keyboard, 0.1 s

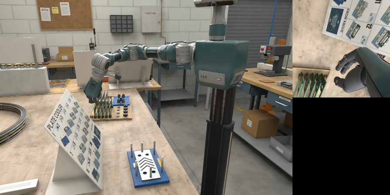R -271 365 1067, -13 69 71, -40 62 -68, 13, tips 15 33 124, 24 61 126, 6 61 125, -10 40 66, -22 39 59. Base. Camera 545, 0 32 95, 100 0 0

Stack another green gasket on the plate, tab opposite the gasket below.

> a4 r1 w12 k2 e3 j2 x1
